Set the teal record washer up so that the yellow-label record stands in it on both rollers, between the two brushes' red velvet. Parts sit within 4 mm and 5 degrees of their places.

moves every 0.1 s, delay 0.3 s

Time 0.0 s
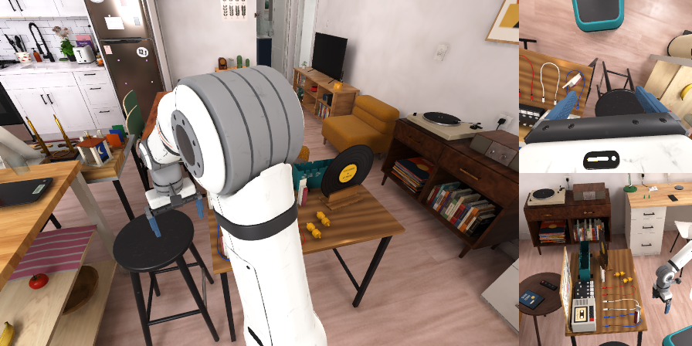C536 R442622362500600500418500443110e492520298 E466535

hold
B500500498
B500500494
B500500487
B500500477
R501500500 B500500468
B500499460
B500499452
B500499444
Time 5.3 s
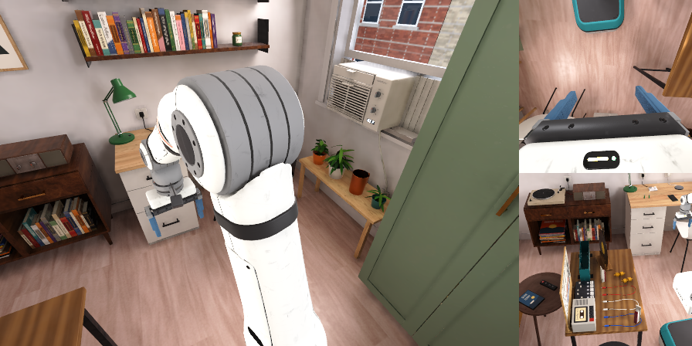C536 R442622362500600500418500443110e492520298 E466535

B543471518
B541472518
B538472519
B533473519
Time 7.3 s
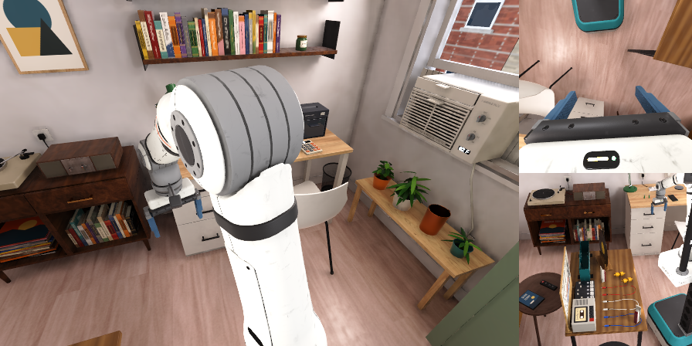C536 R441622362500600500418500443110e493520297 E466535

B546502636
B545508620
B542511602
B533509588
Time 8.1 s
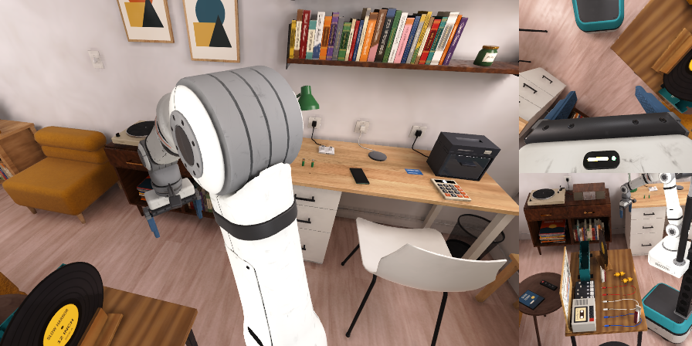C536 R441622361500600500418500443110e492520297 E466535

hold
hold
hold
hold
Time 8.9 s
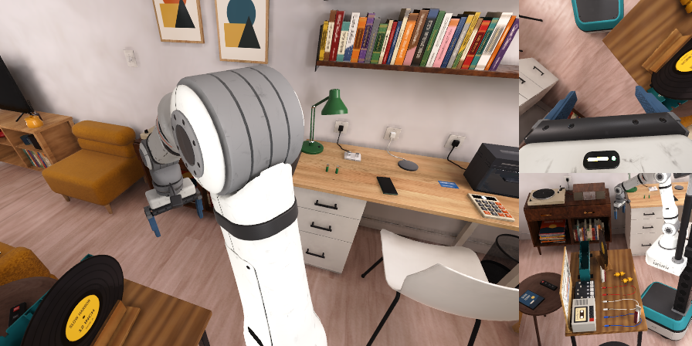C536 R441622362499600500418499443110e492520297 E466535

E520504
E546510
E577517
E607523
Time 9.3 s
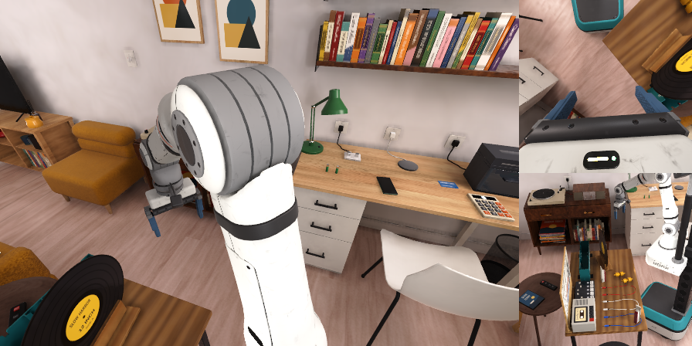C536 R442622362499600500417499444110e492520298 E466535

E631528
E649532
E658535
E659535
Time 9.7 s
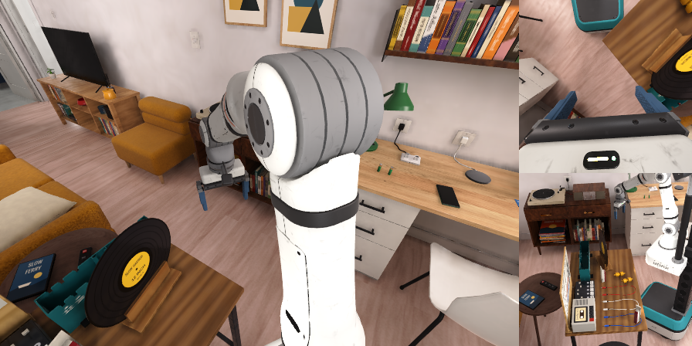C539 R481621373499600500405499469110e512518297 E482539

E651533
E635529
E610524
E580517
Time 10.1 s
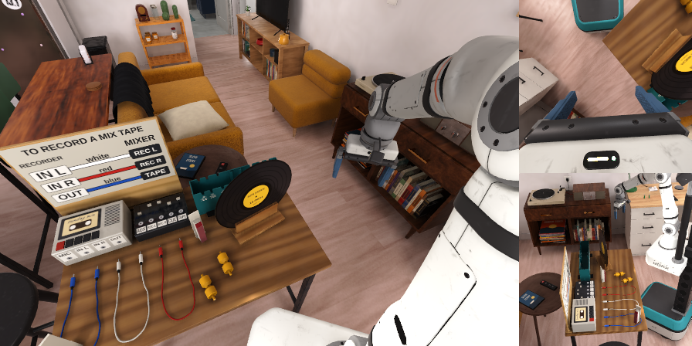C548 R575618354499600501406499534110e553515275 E520547

E547510
hold
hold
hold
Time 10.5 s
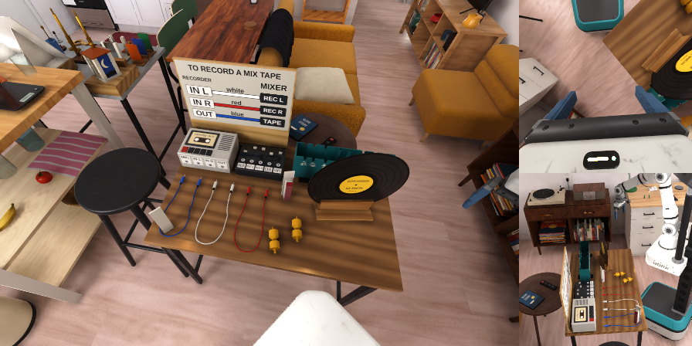C554 R627615300500600501435499576110e568513243 E550554

hold
hold
hold
R487502503500500500460
R473504507500500500460
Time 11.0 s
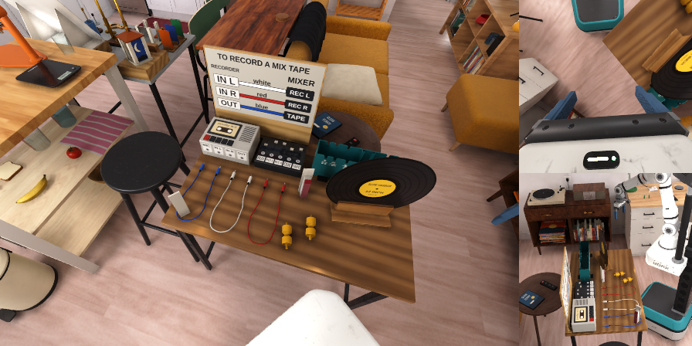C555 R632615290500600501442499581110e569513238 E555555

R458505511500500500460
R448507514500500500460
R442509516500500500460
R439509516500501500460
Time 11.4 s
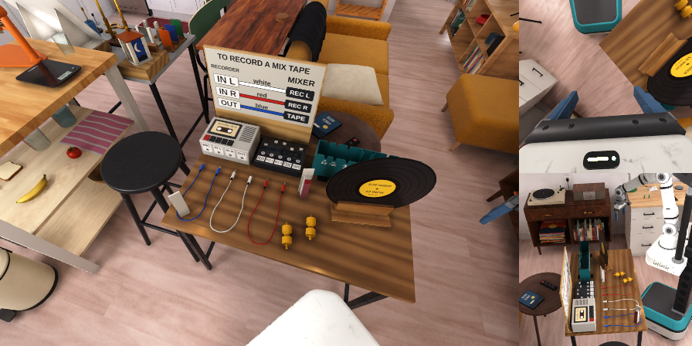C555 R624616292500600501442500581100e566512237 E555555

R439509516500501501467
R439509516
R439509516
R438509517
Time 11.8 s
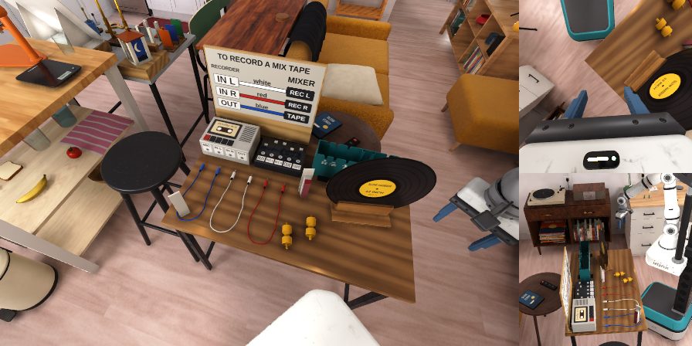C555 R599620299501600500442500582064e557510234 E555555

R438509516
R438509516
R438509516501501501500
R438509517
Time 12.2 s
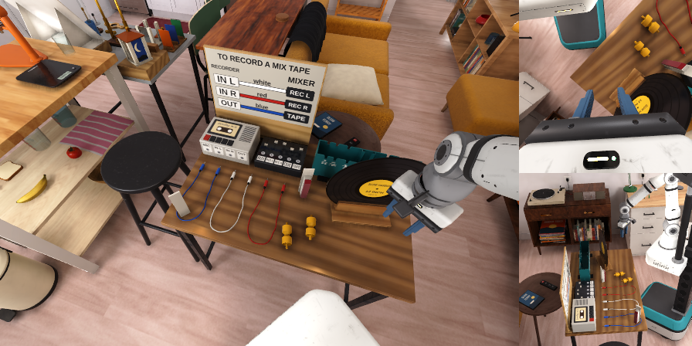C555 R575624305501600500443500582044e552510234 E555555

R439509517
R439509517
R438509517500501501500
R438510517
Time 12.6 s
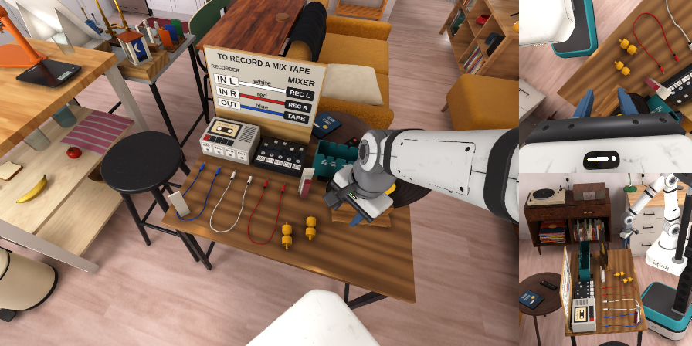C555 R545628313501600501443500582044e547510239 E555555

R438510517
R438509517
R438509516
R438510517500501501500
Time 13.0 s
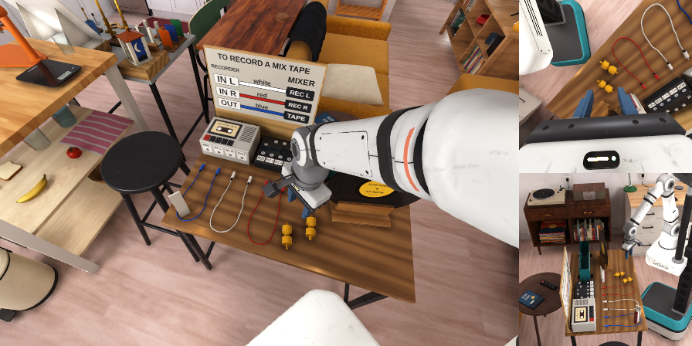C555 R522632319501600500444500583044e540513250 E555555

R438510517
R438510517
R438510517
R438510518
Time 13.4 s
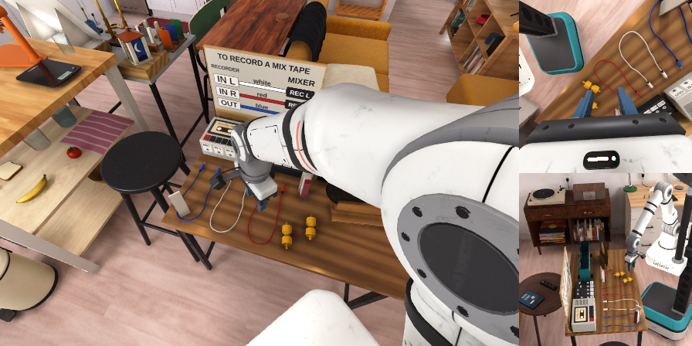C555 R491636326501600500445500583044e527519261 E555555

R438511518
R438511517500501500500
R439511517
R442512517
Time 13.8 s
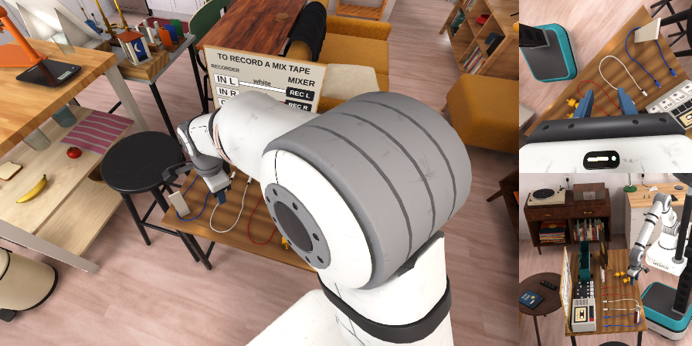C555 R464641333500600500445500583044e512529270 E555555

R450512515
R461511511
R478510507
R492509503
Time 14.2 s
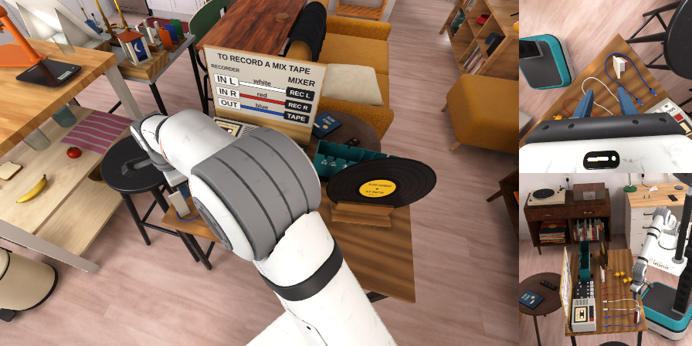C555 R439646340501600500445501584044e496544278 E555555

R499505501
hold
hold
R502512500
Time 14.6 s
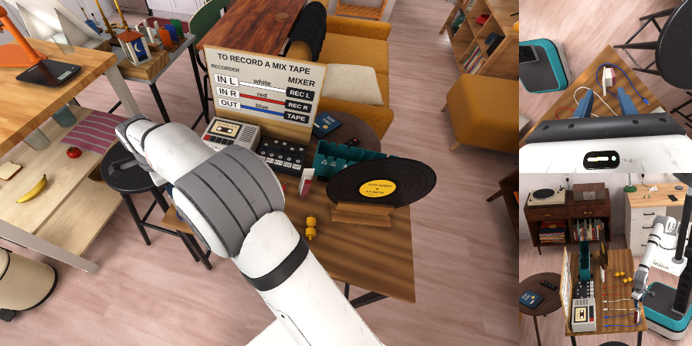C555 R430650342501600500445501584044e489554281 E555555

R502524499500500501480
R501527499
R501521500
R501512500
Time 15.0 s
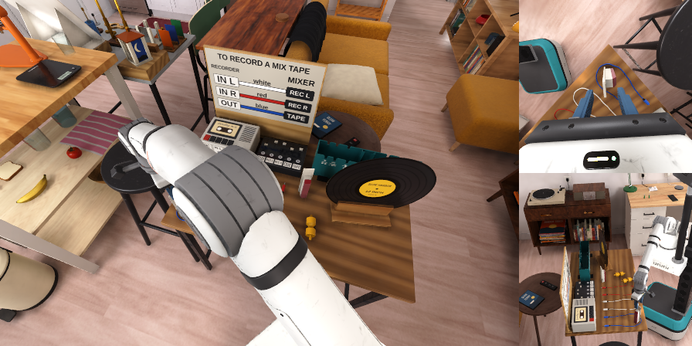C555 R431653342500600500445500584044e489554282 E555555

R500504500
hold
R500500499500500500476
R500500500
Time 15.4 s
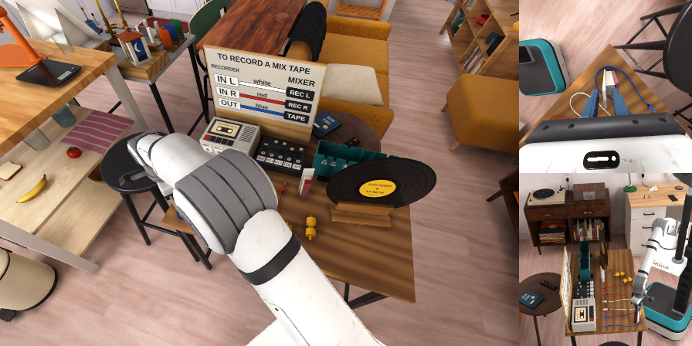C555 R431661342500600500445500584024e488558283 E555555

hold
hold
hold
hold
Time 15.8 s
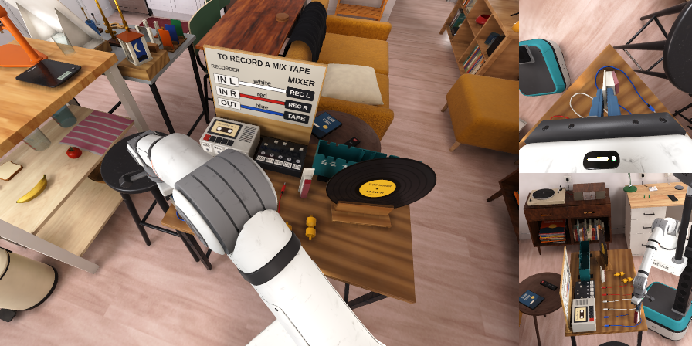C555 R431661342500600500445500584005e488558283 E555555

R501488500
R504476501500501500500
R516471505500503500500
R531473510500505500500
R544476515500506500500
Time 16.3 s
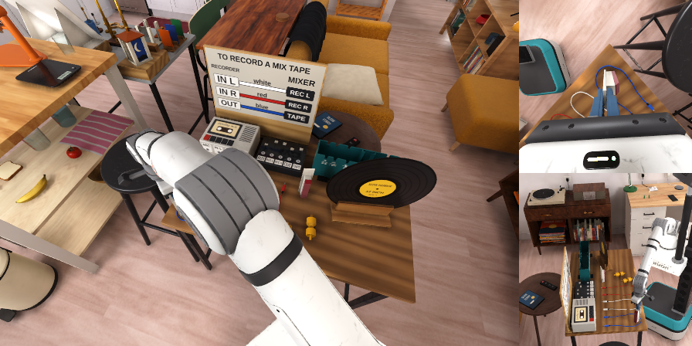C555 R431658342500600500446500584005e488557283 E555555

R553480517500508499500
R557484519500509499500
R558486520500509500500
R558487520500510500500
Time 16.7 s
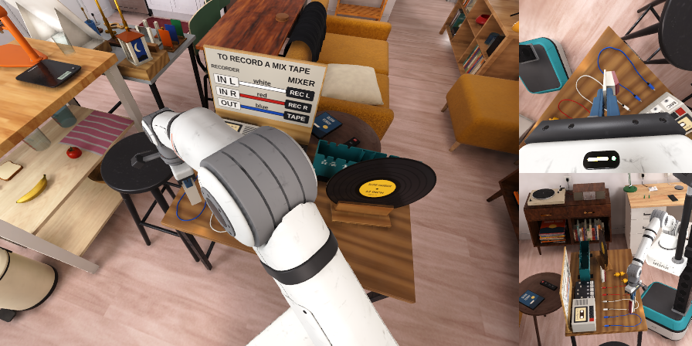C555 R446647347499600500452500588005e497548282 E555555

R558487520500510499500
R557486521500511499500
R557485521500511500500
R557484521500511500500
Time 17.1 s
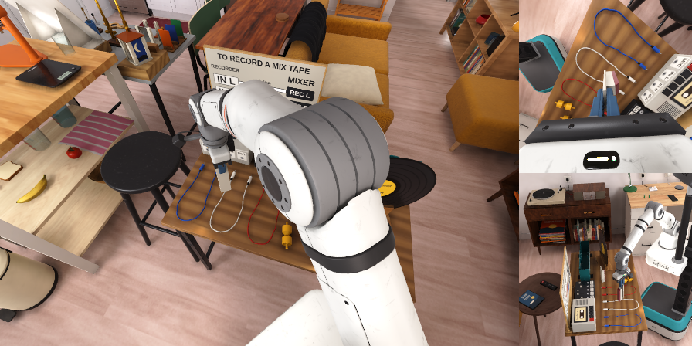C555 R472641356500600500466500594005e511540284 E555555

R556484521500512499500
R556484520500512499500
R558484518500511499500
R559485515500511500500
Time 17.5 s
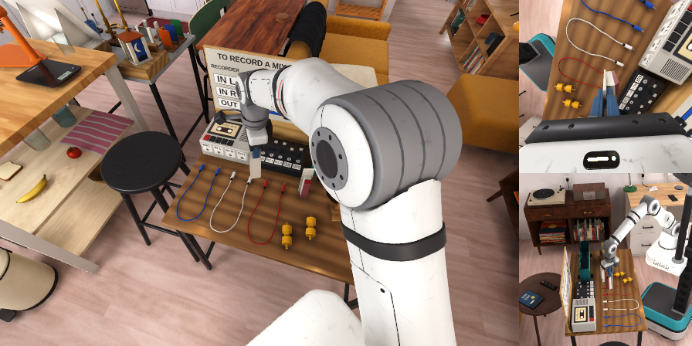C555 R497634365499600500482500598005e523536286 E555555

R560488512500511500500
R561491509500511499500
R561493507500511499500
R561495505500510500500
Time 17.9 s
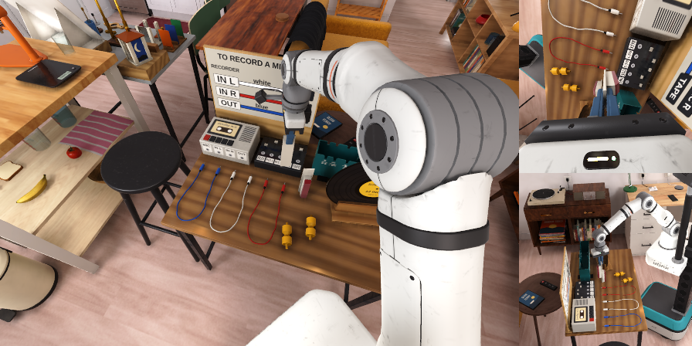C555 R522628373500600500500500600005e535535287 E555555

R562496503500509500500
R563497502501509499500
R562499501501509499500
R561501500500507499500
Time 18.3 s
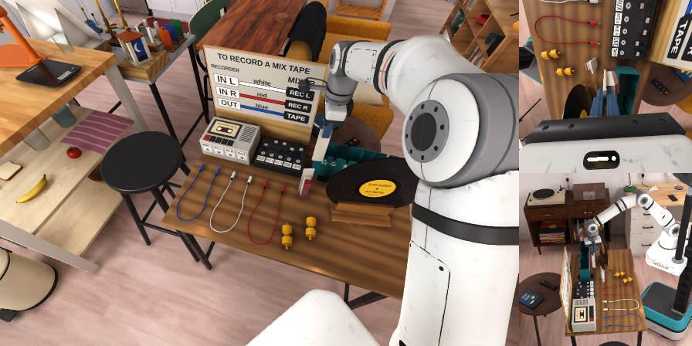C555 R549625376500600499516501599005e547535288 E555555

R558501500500505500500
R549503499500503500500
R536505499
R519506499
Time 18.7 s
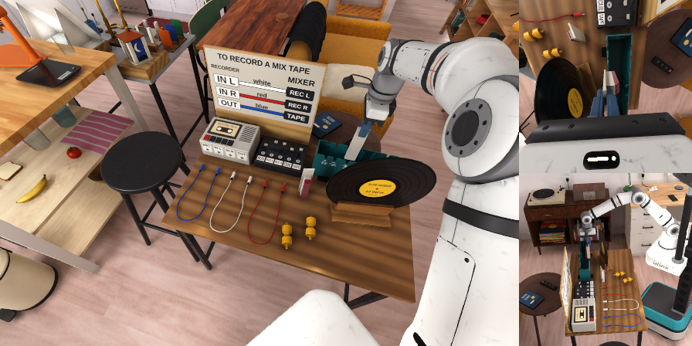C555 R576625376500600500527500596005e559537289 E555555

R507507500
R501505500
hold
hold
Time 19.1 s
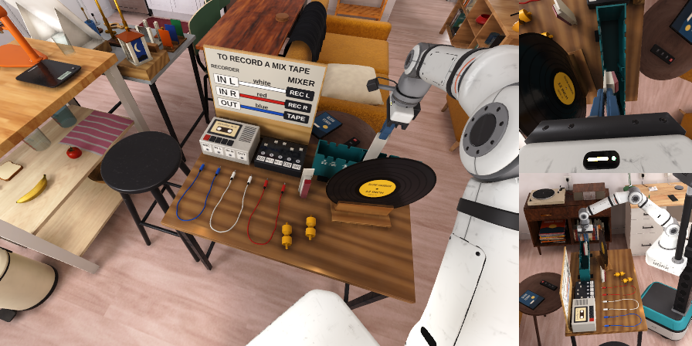C555 R590627376500600500529500596004e566540291 E555555

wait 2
R501497499
R501494498500501499500
R501495498
hold
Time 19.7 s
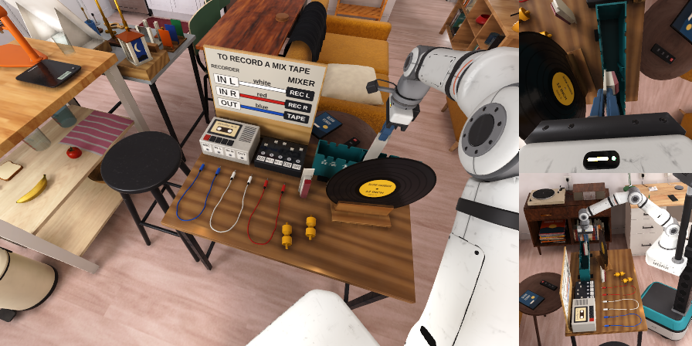C555 R590628376500600500529500596004e567540291 E555555

hold
hold
hold
hold
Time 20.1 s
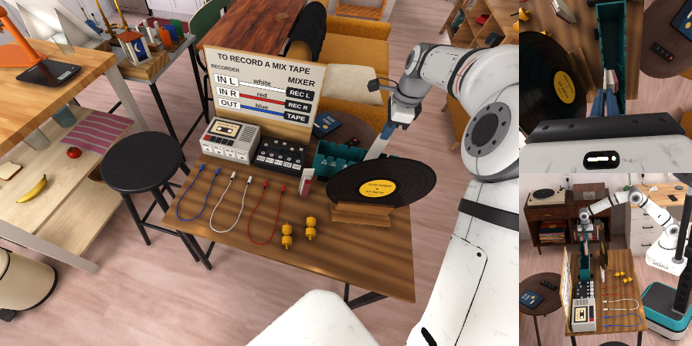C555 R590626376501600500530500595004e567539290 E555555

hold
R500495500
R500491500
R500494500500500499500
R500499500500500498500
hold
R499500500500500499500
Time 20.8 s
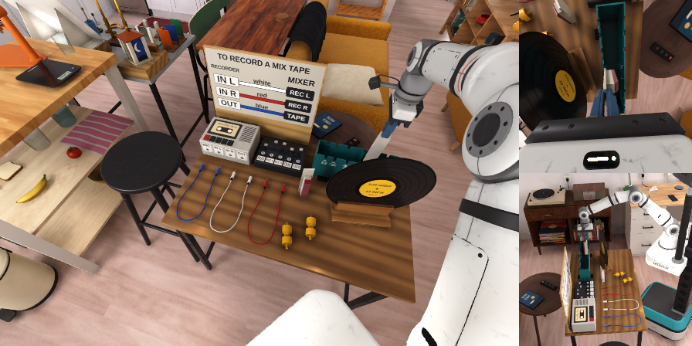C555 R590624376501600500530500595004e566539290 E555555

hold
hold
hold
hold
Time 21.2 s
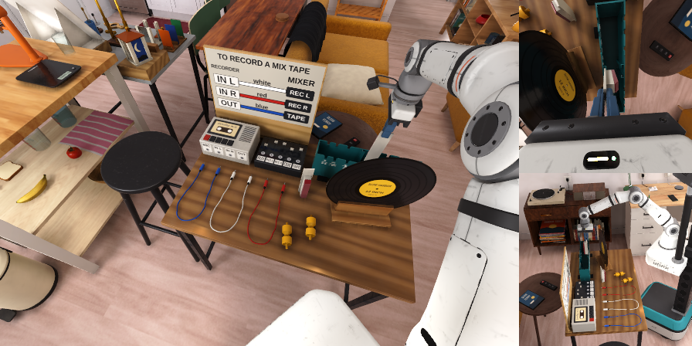C555 R590625376503600500530499595004e566539290 E555555

hold
R500501500
R500503499
R500504499
R500504499
R500504500
R500504500
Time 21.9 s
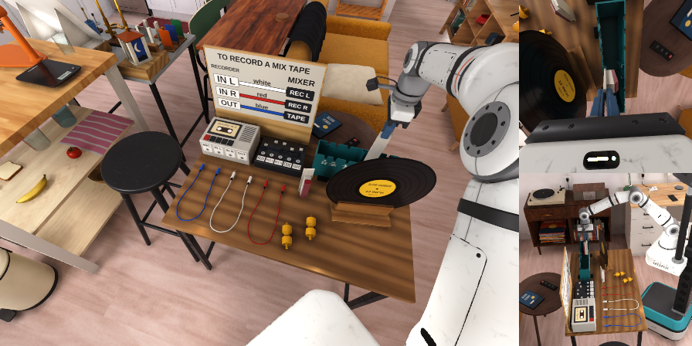C555 R590626376503600500530499595004e566539290 E555555

R500504500
R500504500
R500504500
hold
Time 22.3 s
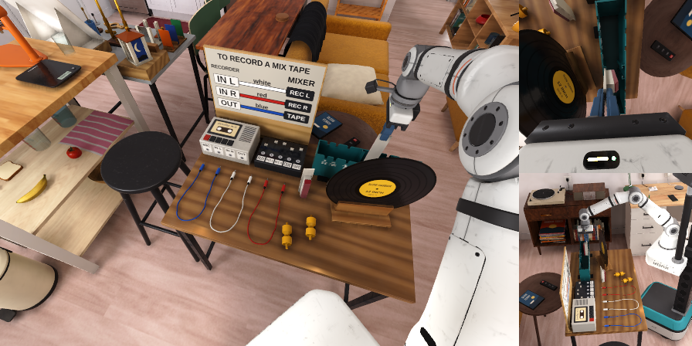C555 R590628376503600500530499595004e566539290 E555555

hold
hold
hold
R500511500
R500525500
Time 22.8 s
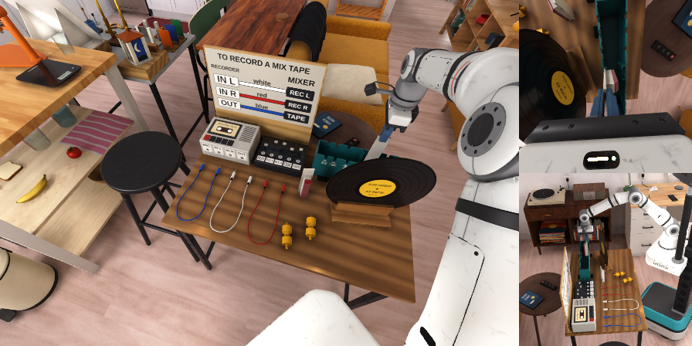C555 R590629376503600500530499595004e566540291 E555555

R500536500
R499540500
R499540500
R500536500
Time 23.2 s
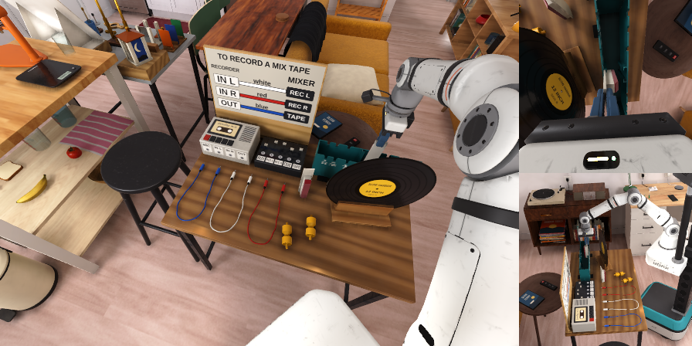C555 R590636376503600500530499595004e566541292 E555555

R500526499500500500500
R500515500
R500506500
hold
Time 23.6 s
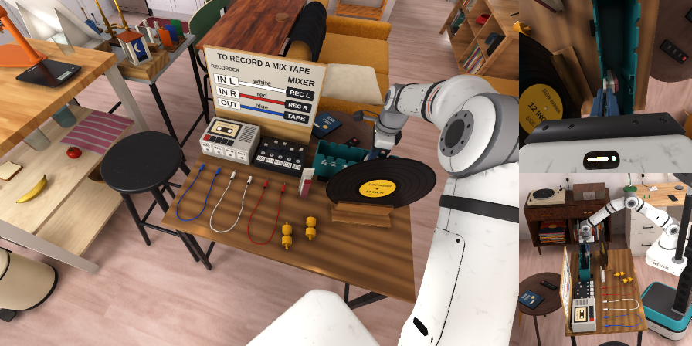C555 R590653376503600499530500595004e568547297 E555555

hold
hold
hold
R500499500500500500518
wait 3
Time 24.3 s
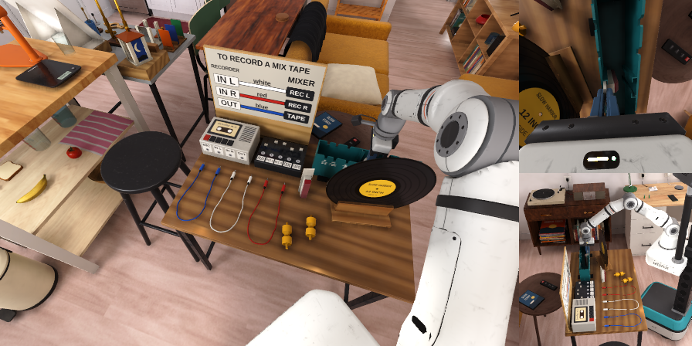C555 R590656376504600499530499595004e568549299 E555555

hold
hold
hold
hold
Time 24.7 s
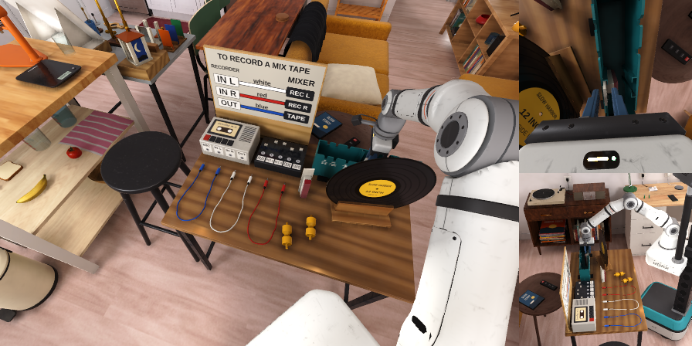C555 R590655376504600499530499595022e568549299 E555555

R500488500
R498475499
R489471498500498500500
R476475497499495501522
R459482496499492501500
R446488494500489502500
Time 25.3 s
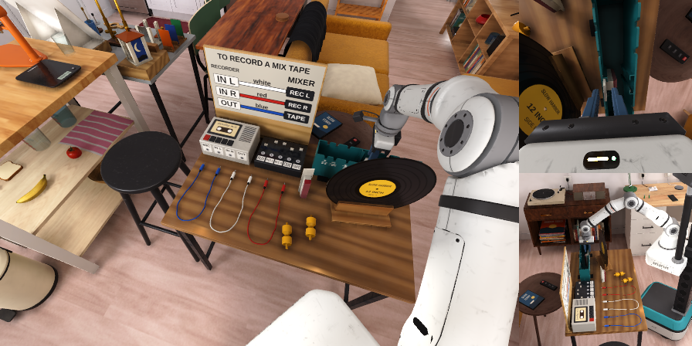C555 R590650376504600500530499595022e567547297 E555555

R438495492500487502500
R437501491500487502500
R437506490500490501500
R441508489500494501500
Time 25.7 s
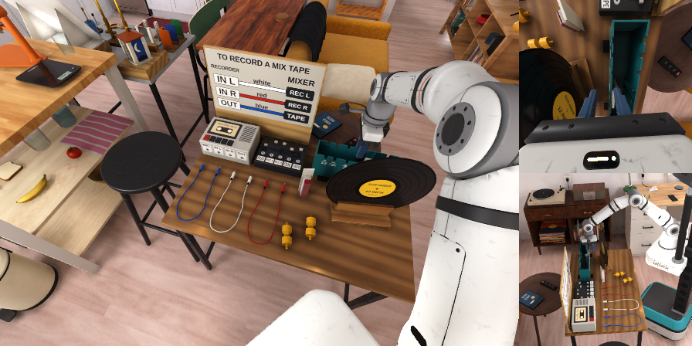C555 R573642374502600499518500598035e559540293 E555555

R452511490500497501500
R465514493
R481513496
R494511498
